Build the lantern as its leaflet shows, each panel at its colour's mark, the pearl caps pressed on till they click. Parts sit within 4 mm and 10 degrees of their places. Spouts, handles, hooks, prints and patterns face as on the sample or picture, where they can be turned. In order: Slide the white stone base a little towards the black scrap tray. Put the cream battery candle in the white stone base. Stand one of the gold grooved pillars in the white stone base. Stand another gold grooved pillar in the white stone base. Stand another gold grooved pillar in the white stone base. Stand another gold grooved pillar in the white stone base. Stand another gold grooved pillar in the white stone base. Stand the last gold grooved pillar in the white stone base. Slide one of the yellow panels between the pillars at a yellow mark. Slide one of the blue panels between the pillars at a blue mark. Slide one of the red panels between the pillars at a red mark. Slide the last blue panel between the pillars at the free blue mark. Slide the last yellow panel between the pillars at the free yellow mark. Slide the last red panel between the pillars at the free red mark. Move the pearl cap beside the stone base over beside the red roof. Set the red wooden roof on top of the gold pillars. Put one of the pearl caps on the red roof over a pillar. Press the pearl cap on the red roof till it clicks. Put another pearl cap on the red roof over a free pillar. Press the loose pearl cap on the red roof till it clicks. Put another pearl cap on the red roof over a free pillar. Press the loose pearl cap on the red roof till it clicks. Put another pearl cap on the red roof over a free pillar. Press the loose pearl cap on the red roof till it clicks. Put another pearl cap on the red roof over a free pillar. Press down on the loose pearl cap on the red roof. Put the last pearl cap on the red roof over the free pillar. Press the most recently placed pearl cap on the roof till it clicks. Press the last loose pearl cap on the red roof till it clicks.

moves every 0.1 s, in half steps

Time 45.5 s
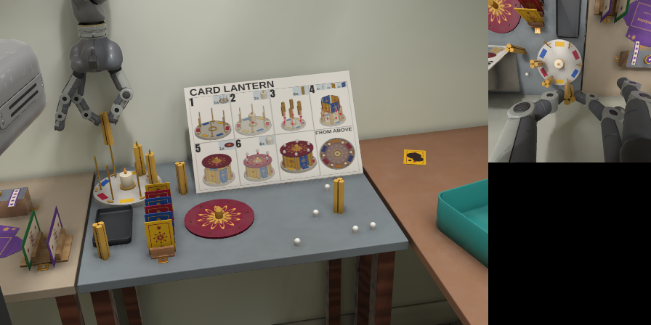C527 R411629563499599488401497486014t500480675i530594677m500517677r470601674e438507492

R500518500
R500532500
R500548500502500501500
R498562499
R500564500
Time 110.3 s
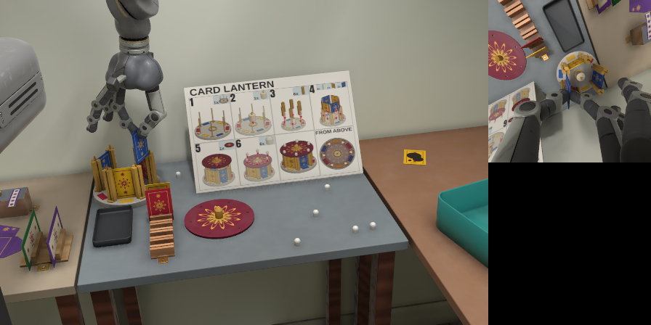C527 R433631546488599505407487535000t500488675i530595676m500508677r470594676e443482484

R500506500
R500504500
hold
hold
R502492501
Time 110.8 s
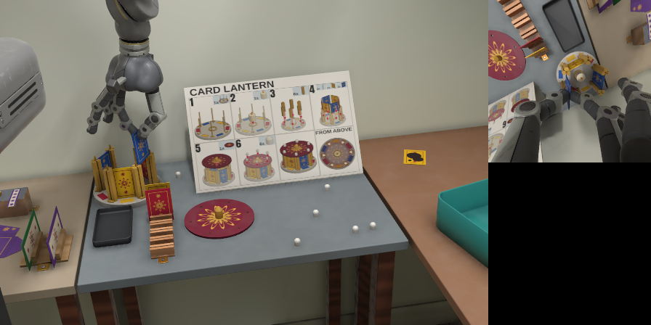C527 R433631546488599505407487535000t500488675i530595676m500508677r470594676e443483485

R502484501499500502500
R500486500
R501494498
hold
hold
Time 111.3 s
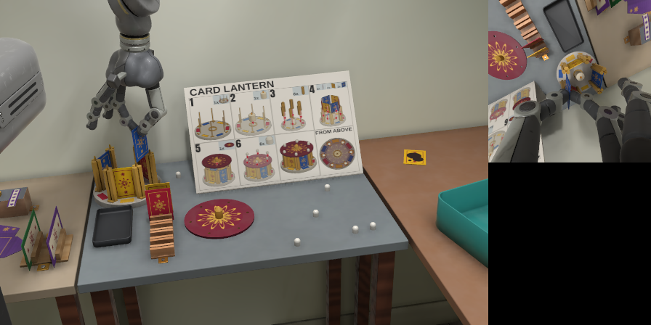C527 R433629546488599505407487535000t500488675i530595676m500508677r470594676e443481484

R500504500498500499500
R500510503
R500514503
R500514500
hold
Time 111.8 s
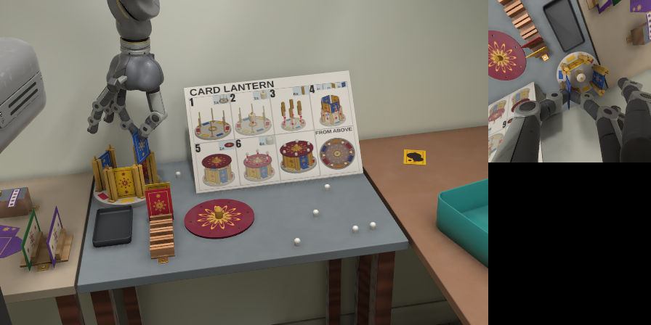C527 R433631546488599504407488535000t500488675i530595676m500508677r470594676e443483485

hold
hold
R502492501
R502480501
R502474504
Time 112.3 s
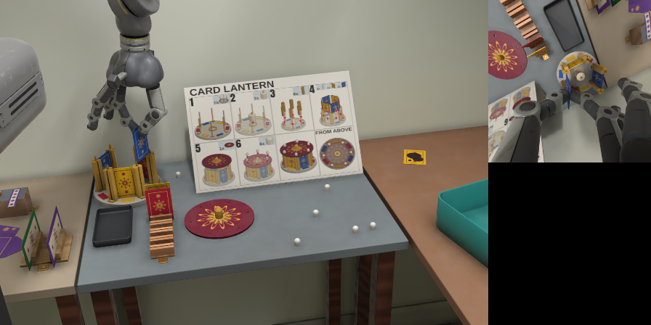C527 R434628547488599504407488535000t500488675i530595676m500508677r470594676e443482484

R502474504
R502484504
hold
R500500500499502502500
hold
